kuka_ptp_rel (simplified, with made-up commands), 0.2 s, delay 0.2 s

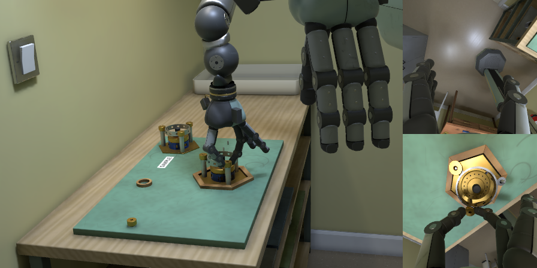R joints 93 47 -122 118 -63 -12 -51, 411 -238 82, -1 0 -100, -88 -48 1, 13, tips 0 -16 144, 23 95 136, 0 15 146, -23 97 134. L joints 0 130 4 126 -66 34 -135, 380 412 382, 0 0 -100, 0 -100 0, 126, tips 0 76 145, 23 -74 147, 0 -74 147, -23 -74 147. Torso joints 855. Base. Camera 543 924 540, -6 -95 -32, -99 9 -6

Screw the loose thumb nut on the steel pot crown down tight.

R: PTP_REL {A1 -1.22, A2 0.12, A3 1.31, A4 -0.22, A5 -0.90, A6 -0.58, A7 14.21}
R: GRIP(0.5)
R: SET_thumb({thumb_x 0.0, thumb_y -2.7, thumb_z 2.0})
R: SET_index({index_x 0.0, index_y -3.7, index_z 2.1})
R: SET_middle({middle_x 0.0, middle_y 5.0, middle_z 4.0})
R: SET_ring({ring_x 0.0, ring_y -1.6, ring_z 0.9})
L: PTP_REL {A1 -0.10, A2 -0.20, A3 -0.17, A4 0.09, A5 0.10, A6 -0.32, A7 0.02}
SET_torso({t1 2.0})
